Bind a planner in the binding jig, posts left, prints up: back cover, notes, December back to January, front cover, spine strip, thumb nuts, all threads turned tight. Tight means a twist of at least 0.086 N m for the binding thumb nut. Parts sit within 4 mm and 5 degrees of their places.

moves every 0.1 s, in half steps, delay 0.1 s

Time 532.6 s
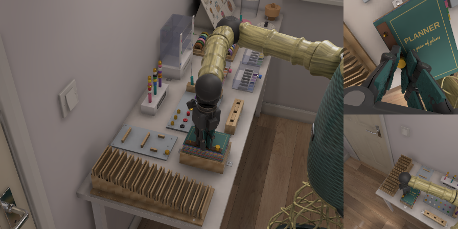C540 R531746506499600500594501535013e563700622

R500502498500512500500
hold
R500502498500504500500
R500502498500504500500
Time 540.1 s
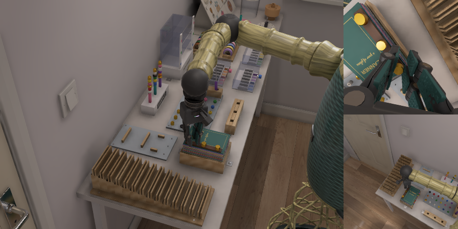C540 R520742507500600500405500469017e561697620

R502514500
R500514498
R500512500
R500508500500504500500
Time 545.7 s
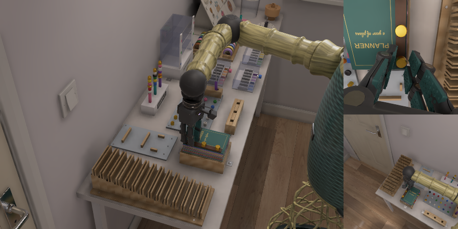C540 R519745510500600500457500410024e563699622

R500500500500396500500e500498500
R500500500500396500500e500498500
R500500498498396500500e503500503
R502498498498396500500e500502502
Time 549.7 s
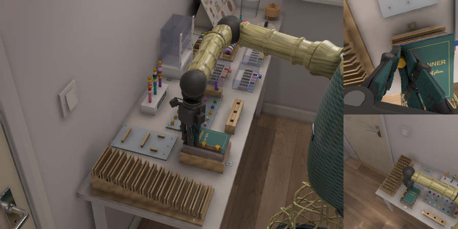C540 R519745510499600500588501548013e563701622

R500504500500590500500
R500504500500572500500e500502502
R500504500500540500500
hold
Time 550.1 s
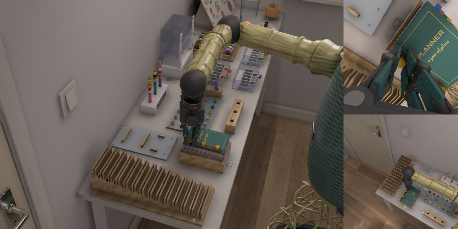C540 R519745510499600500600501491013e563700622

hold
hold
R500504500500498500511
hold
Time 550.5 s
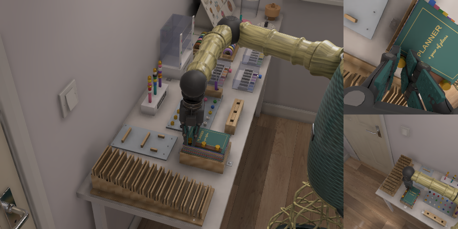C540 R519745510499600500599501489014e563700622

hold
hold
R500498500500494500500
R500498500500468500500e500500500
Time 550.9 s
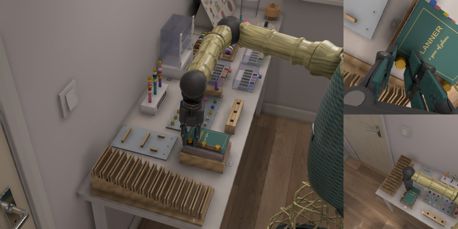C540 R519746510499600500599501490024e563700622

R500500500500438500500e500504498
R500500498500416500500
R500498498500404500500e500498500
R502498500500398500500e500500500
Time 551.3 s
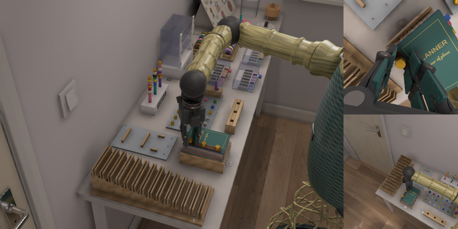C540 R519746510499600500592501538024e563700622

R500500500500396500500e500500500
R500500500500396500500e500498500
R500498498500396500500e500498500
R502500500500396500500e500502498
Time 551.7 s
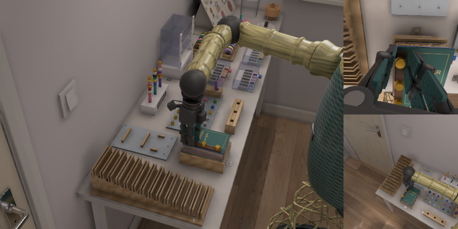C540 R519746510500600500540500592024e563700622

R500500500500396500500e500500500
R500502500500396500500e500498500
R500500498500396500500e500498502
R500498500500398500500e500498500
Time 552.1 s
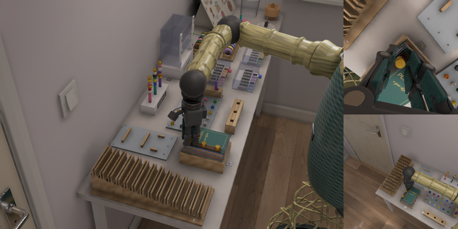C540 R519746510500600500464500593024e563700622

R500500500500398500500e500500500
R500500500500396500500e500500500
R502500498500396500500e500500502
R502498498500396502500e500496502
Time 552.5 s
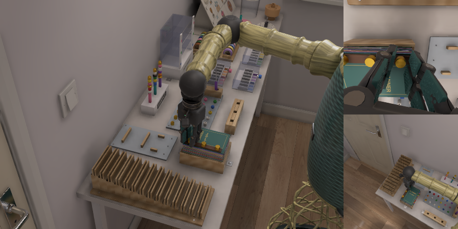C540 R519746510500600500409500542024e563700622

R500500500500396502500e500496500
R500500500500396500500e500498500
R500500500500396500500e500502498
R500500500500396500500e500502498
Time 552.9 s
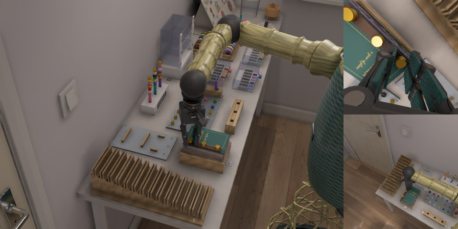C540 R519746510500600500406500466024e563699622

R500498500500396500500e500496500
R500500500500396500500e500498500
R500500498500396500500e500500502
R500500498500396500500e500500502
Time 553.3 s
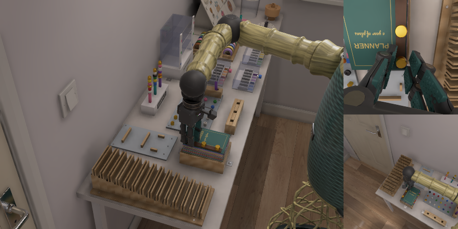C540 R519746510500600500456500410024e563699622

R500500500500398500500e500498500
R502500500500398500500e500498500
R500498500500396500500e500498500
R500498500500396500500e500498500
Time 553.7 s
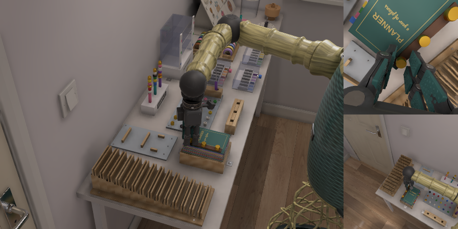C540 R519746510500600500531500405024e563699622

R500498500500404500500e500498500
R502500500500416500500e500500500
R500500500500440500476
R500500498500472500500
